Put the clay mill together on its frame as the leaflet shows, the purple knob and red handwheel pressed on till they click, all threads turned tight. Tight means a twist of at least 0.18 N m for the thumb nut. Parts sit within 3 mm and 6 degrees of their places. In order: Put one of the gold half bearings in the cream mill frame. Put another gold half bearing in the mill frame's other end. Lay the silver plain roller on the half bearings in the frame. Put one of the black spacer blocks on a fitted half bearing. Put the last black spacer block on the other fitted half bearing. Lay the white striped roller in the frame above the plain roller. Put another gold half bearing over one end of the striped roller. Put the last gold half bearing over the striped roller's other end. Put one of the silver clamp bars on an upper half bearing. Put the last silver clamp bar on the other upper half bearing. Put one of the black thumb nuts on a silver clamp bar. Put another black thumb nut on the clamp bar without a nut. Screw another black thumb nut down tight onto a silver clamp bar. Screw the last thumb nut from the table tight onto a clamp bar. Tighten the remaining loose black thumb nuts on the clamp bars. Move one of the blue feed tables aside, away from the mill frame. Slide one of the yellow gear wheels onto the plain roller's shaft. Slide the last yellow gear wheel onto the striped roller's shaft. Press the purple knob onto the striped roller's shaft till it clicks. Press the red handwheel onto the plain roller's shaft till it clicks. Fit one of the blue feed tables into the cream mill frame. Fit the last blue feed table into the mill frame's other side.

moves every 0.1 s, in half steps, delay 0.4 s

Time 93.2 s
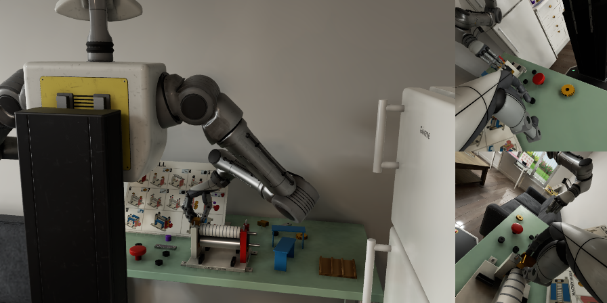C512 R474638623493600501402493520022t515531634i525569636m506570635r489563631e546594546 L391640647499600500414499551019t516474622i517424623m507453580r489457571e303572612

R501498498t498516495m500494498
Rt498516496
Rt498516496i499489496
Rt498516495
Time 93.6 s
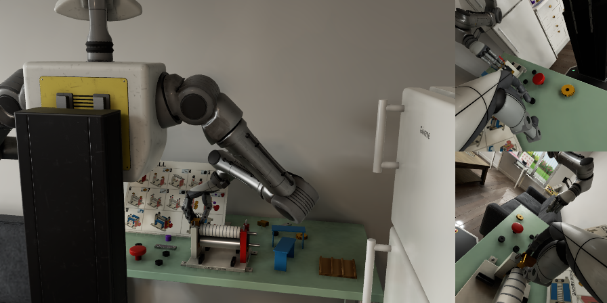C512 R474638623493600501402493520022t515531633i525569636m506570635r489564632e546594546 L391639647500600500414499551019t516474622i517424623m507453580r489457571e303572612

Rt498516495
R499500497t498516495i499489497
R499498497t498516495
R499492497t498516495
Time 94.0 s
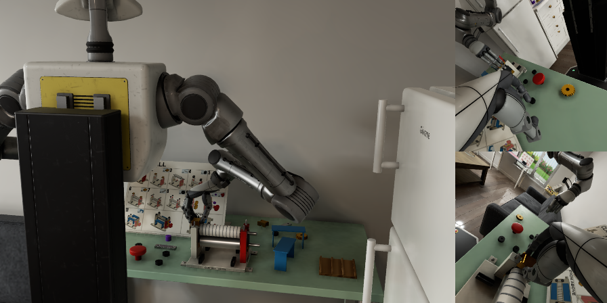C512 R474638623493600500402493520022t515531634i525569635m506570635r489563632e546594546 L391640647499600500414499551019t516474622i517424623m507453580r489457571e303573612

R499484497t498516496
R501486498t498516496
R501492498t498516495
Rt498517495i499490497r500501500
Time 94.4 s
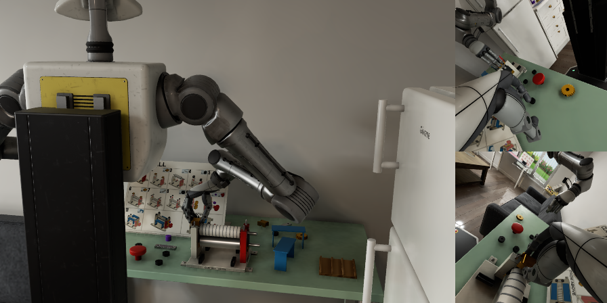C512 R474637623493600500402493520022t515531633i525569636m506570635r489563632e546594546 L391640647499600500414499551019t516474622i517424623m507453580r489457571e303573612

Rt498517495
Rt498517495
R499500497502502501500t498517495
R496502498502504501500t498517495
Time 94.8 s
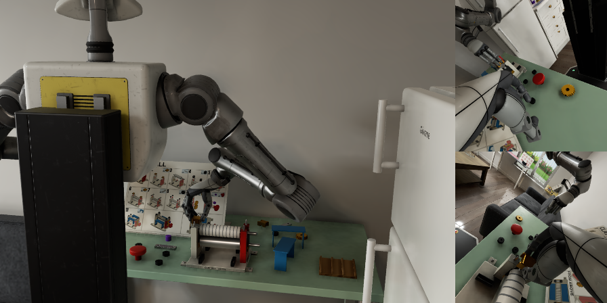C512 R474636623493600501402493520022t515531634i526568636m506570635r489563632e546593546 L391640647499600500414499551019t516474622i517424623m507453580r489457571e303572612

R496504498502504501500t498517495
R497506496t498517495i498490497
R499508497t498517495
R501506498t498517495
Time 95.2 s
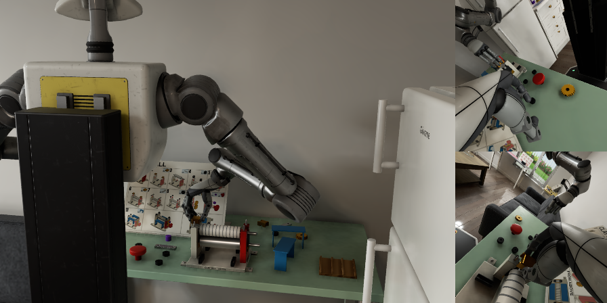C512 R474636623492600501402492521022t515531634i526568636m507570635r489564632e546593545 L391640647499600500414499551019t516474622i517424623m507453580r489457571e303572612

R501506498t498517495
R499506497t498516495
R499508497t498516495
R501498498t498516495
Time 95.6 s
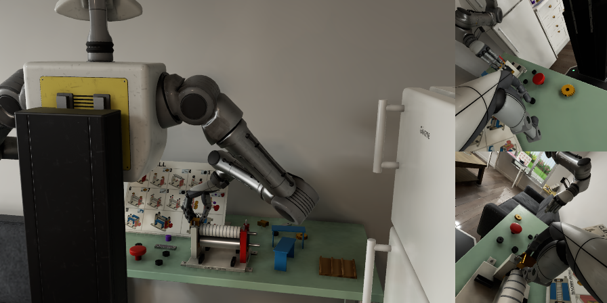C512 R473638623492600502403492522022t515531634i525568636m507570635r489564632e546594544 L391640647499600500414499551019t516474622i517424623m507453580r489457571e303572612

Rt497516496
Rt497516496
R499498497t497516496
Rt498517495
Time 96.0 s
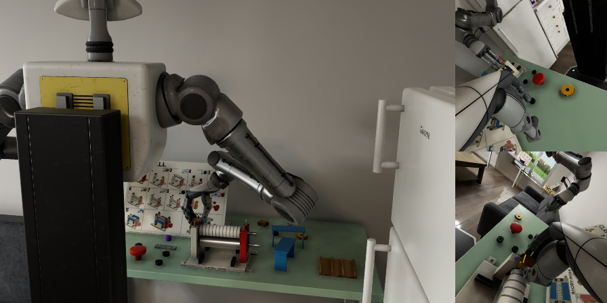C512 R473638623493600502403492522022t515531633i525569636m507570635r489564632e546594544 L391640647500600500414499551019t516474622i517424623m507453580r489457571e303573612

Rt498517495
R499496497t498517495
R499490497t498517495
R499484497t497517495
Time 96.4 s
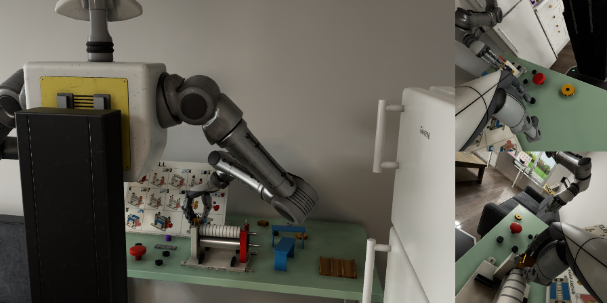C512 R473638623492600502403492522022t515531634i525568636m507570635r489564632e546594544 L391640647499600500414499551019t516474622i517424623m507453580r489457571e303572612

R499486497t497517495
Rt497517495
Rt497517495
Rt497517495
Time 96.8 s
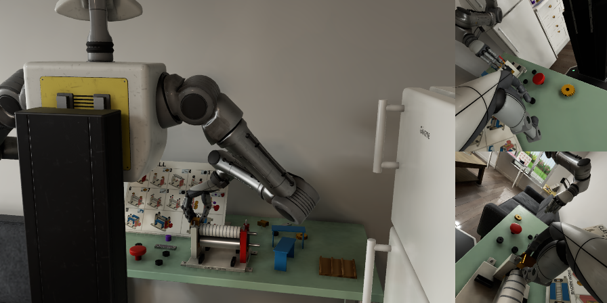C512 R473637623492600502403492522022t515531634i525568636m507570635r489564632e546594544 L391640647499600500414499551019t516474622i517424623m507453580r489457571e303573612

Rt497517495
R501500498501500498500t497517495
R504502497t497517495
R504506497501500498500t497517495
R501508498t497517495
R499506497t497517495
R499506497t497517495
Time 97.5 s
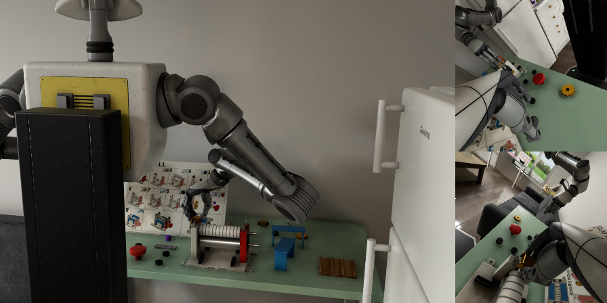C512 R473636623493600502403492522022t515531634i525568636m507570635r489564632e546594545 L391640647499600500414499551019t516474622i517424623m507453580r489457571e303572612

R499506497t497517495
R501508498t497516495
Rt497516495
R501498498t497516495
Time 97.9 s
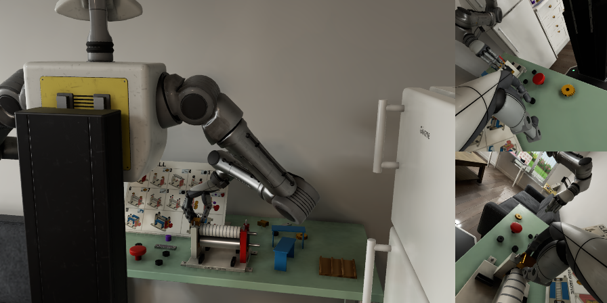C512 R474637623493600502403493522022t515531634i525568636m507570635r489564632e546594544 L391640647499600500414499551019t516474622i517424623m507453580r489457571e303572612

Rt497516496
Rt497516496
Rt497516496
Rt497516495
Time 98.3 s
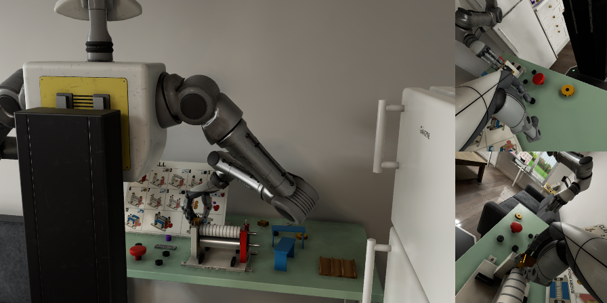C512 R474638623494600502403493522022t515531633i525569636m507570635r489564632e546594544 L391640647500600500414499551019t516474622i517424623m507453580r489457571e303573612

Rt497516495
Rt497516495
R499492497t497516495
R499486497t497516495
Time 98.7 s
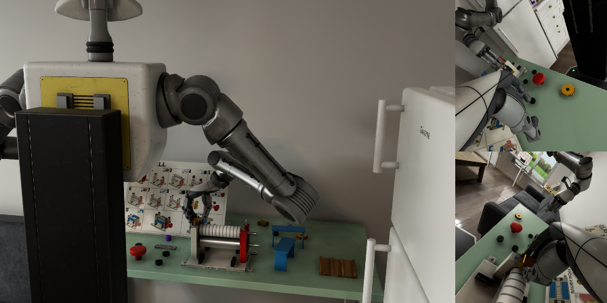C512 R474638623493600502403493522022t515531634i525569636m507570635r489564632e546594544 L391640647499600500414499551019t516474622i517424623m507453580r489457571e303573612

R501486498t497516495
Rt497516495
R499496497t497516495
Rt497516495
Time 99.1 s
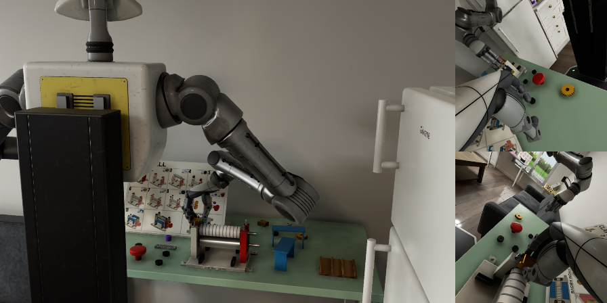C512 R474637623493600502403493522022t515531634i525569636m507570635r489564632e546594544 L391640647499600500414499551019t516474622i517424623m507453580r489457571e303573612

Rt497516495
Rt497516495
Rt497516495
R500502500t497516495
R500504500499500502500t497516496
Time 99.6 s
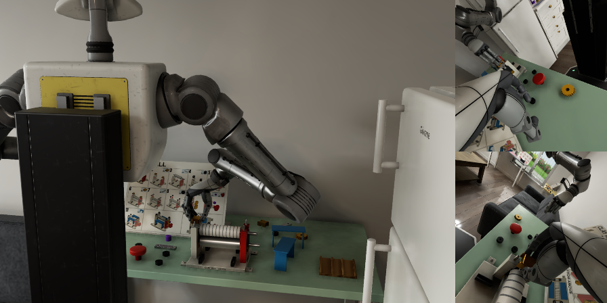C512 R474636623493600502403493522022t515531634i525569636m507570635r489564632e547593545 L391640647499600500414499551019t516474622i517424623m507453580r489457571e303572612

R500506500t497516496
R498506499t497516495
R499506497t497517495
R499506497t497517495
R499506497t497516495
R501508498t497516495
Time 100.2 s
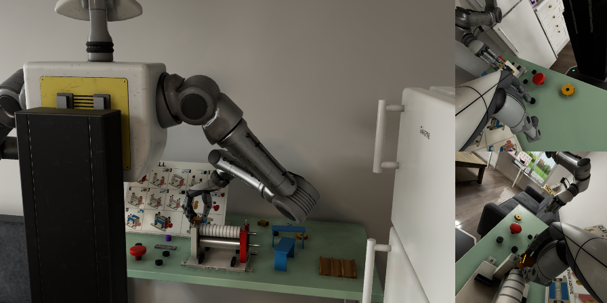C512 R474637623493600502403492522022t515531634i525568636m507570635r489564632e546594545 L391640647499600500414499551019t516474622i517424623m507453580r489457571e303572612

R501498498t497516495
Rt497516496
Rt497516496
Rt497516496
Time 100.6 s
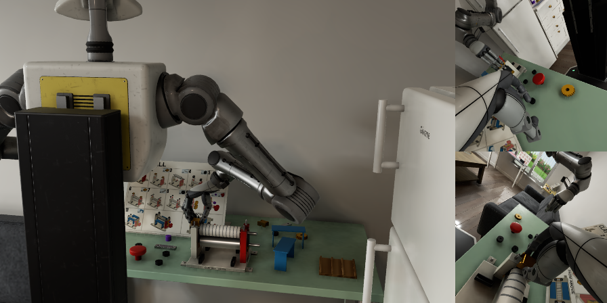C512 R474638623493600502403493522022t515531634i525569636m507570635r489564632e546594545 L391639647500600500414499551019t516474622i517424623m507453580r489457571e303572612

Rt497516495
Rt497516495
Rt497516495
R499494497t497516495
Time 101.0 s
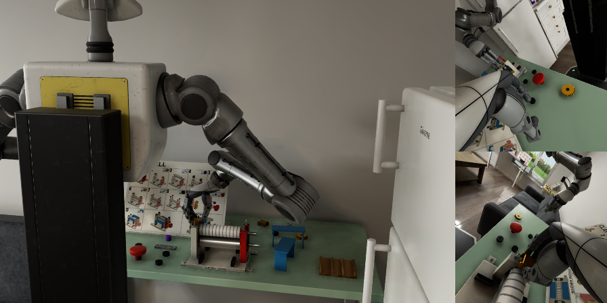C512 R474638624493600502403493522022t515531634i525569636m507570635r489564632e546594545 L391640647499600500414499551019t516474622i517424623m507453580r489457571e303573612

R499486497t497516495
R499484497t497516495
Rt497516495
Rt497516495
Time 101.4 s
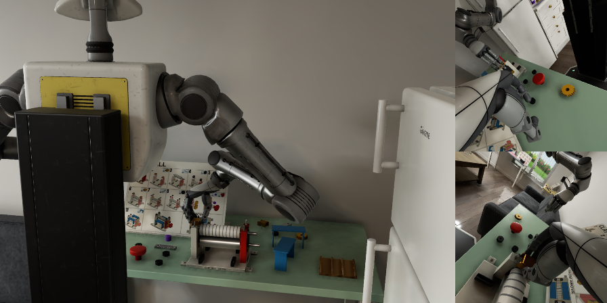C512 R474638624493600502403492522022t515531634i525569636m507570635r489564632e546594545 L391640647499600500414499551019t516474622i517424623m507453580r489457571e303572612

Rt497516495
Rt497516495
Rt497516495
R500502496t497516495
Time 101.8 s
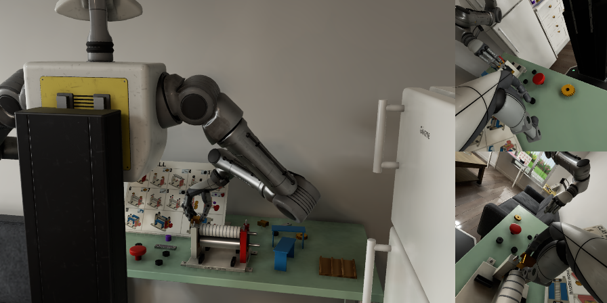C512 R474636623493600502403492522022t515531634i525568636m507570635r489564632e547593545 L391640647499600500414499551019t516474622i517424623m507453580r489457571e303572612

R501504494t497516495
R500506496t497516495
R499506497t497516495
R499508497t497516495
R499508497501500498500t497516496
R499506497t497516496
R499508497t497516496
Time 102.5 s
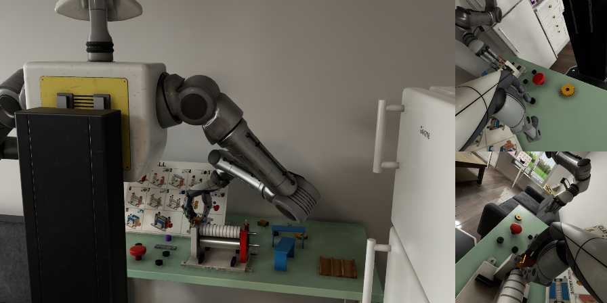C512 R474637623493600502403492522022t515531634i525568636m507570635r489564632e546593544 L391640647499600500414499551019t516474622i517424623m507453580r489457571e303572612

Rt497516496
R501498498t497516496
Rt497516496
Rt497516495
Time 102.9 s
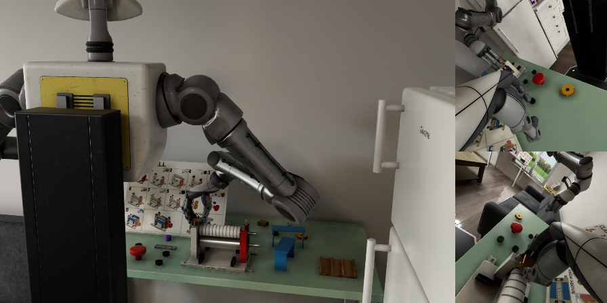C512 R474638623494600502403493522022t515531634i525569636m507570635r489564632e546594544 L391639647500600500414499551019t516474622i517424623m507453580r489457571e303572612

Rt497516495
Rt497516495
Rt497516495
Rt497516495
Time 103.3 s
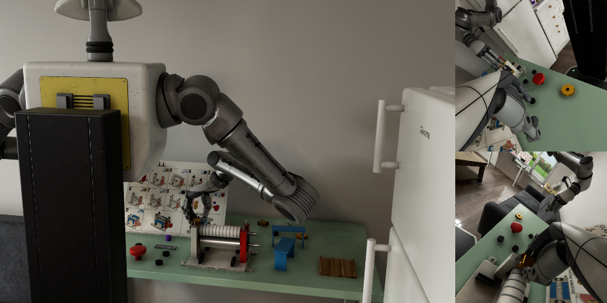C512 R474638623494600502403493522022t515531634i525568636m507570635r489564632e546594545 L391640647499600500414499551019t516474622i517424623m507453580r489457571e303573612

R499500497t498511497i499493498m500496499 L504500497500502500500
Rt499502500i500498500m500499500 L514504496500510500500
R500498496t500499500i500501500m500501500 L526510494500518500500
Rr500501500 L540516494500526500500
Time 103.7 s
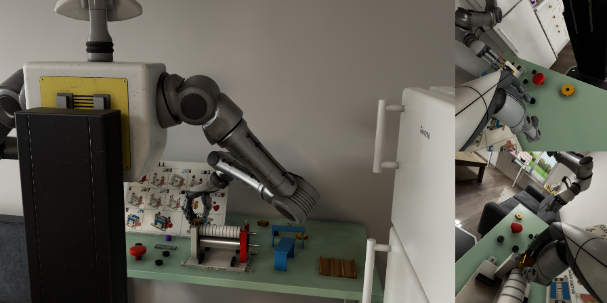C512 R474638623493600502403493522022t515531634i525569636m507570635r489564632e546594544 L391639647499600500414499551019t516474622i517424623m507453580r489457571e303572612

R501494498i500501500m500501500r500502500 L549518493500532500500
R503482499t500499500i500501500m500501500r500502500 L552520492500536500500
R505474503502504501500t499496500i500505500m500504500r500506500 L555522491500538500500
R511476513501512503500t499493500i500508500m500507500r500511500 L556522489502538501500
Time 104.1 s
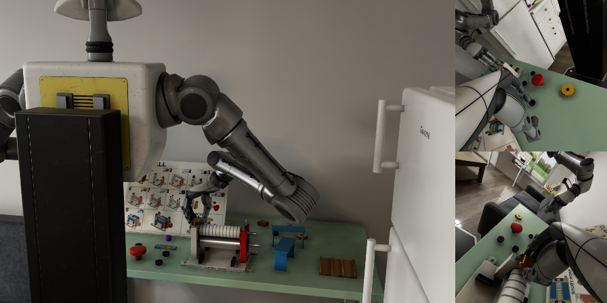C512 R474638623493600502403493522025t515529634i526570636m507571635r489564632e546594544 L395641646500600500419500559019t516474622i517424623m507453580r489457571e309575615

R520482522499520502500t499491500i499510500m500509500r500511500 L555522491502538501500
R530490532498526504500t499495500r500511500 L555522491500538500500
R536494540500532504500 L557522492500536500500
R538494543500536504500 L557522492500536500500
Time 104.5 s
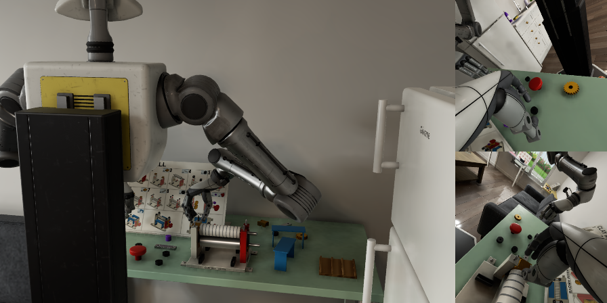C512 R474635623493600502403493523028t515528634i526572636m507573635r489567632e547593544 L405646645500600500435500576019t516474622i517424623m507453580r489457571e320578621

R540494544499536502500 L555522491500538500500
R540494544499536502500 L553522490502538501500
R538494543501536503500 L552522492502538501500
R538494543501538503500e477520501 L555520491501538498500
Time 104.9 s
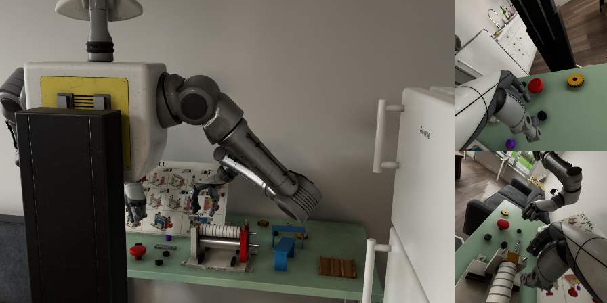C512 R481632632491600503411490544045t514520634i525582636m507581635r489582632e547593543 L418652644500600500463500593019t516474622i517424623m507453580r489457571e341581629

R538496543501538503500 L553522490501536498500
R538496543499536502500 L552522492502536501500
R538494543499536502500 L549522493502534501500
R539494546501536503500 L540522492502528501500
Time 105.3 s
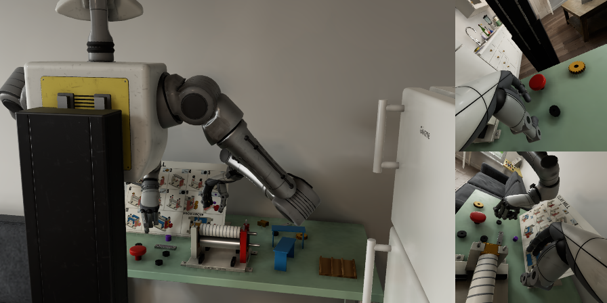C512 R489631640489599504424489564045t514520634i525582636m507582635r489582632e545595543 L429656643500600500487500599019t516474622i517424623m507453580r489457571e356581632

R537496545501536503500 L526524494503520499500
R535498544499538502500 L512528495501512498500
R535502544499538502500 L503526499
R535514544502536501500 L498514499
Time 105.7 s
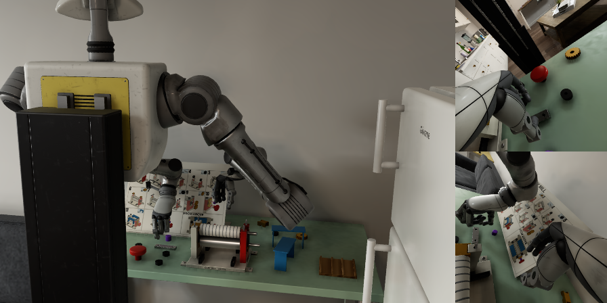C512 R499631651488599506447488584045t514520634i525582636m507582635r489582632e540599545 L442662641500600500516501599019t516474622i517424623m507453580r489457571e379581631

R537524545502536501500
R538530543499538502500
R537532545499538502500
R537532545500536500500
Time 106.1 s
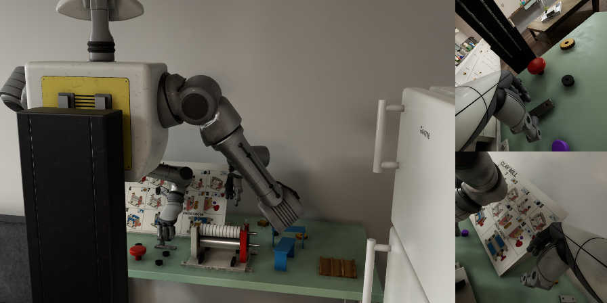C512 R506631660487599508469488594045t514520634i525582636m507582635r489582632e536602548 L445668641500600500524500597019t516474622i517424623m507453580r489457571e385582629

R535534544500536500500
R535534544499536502500
R537532545499538502500
R537532545500538500500
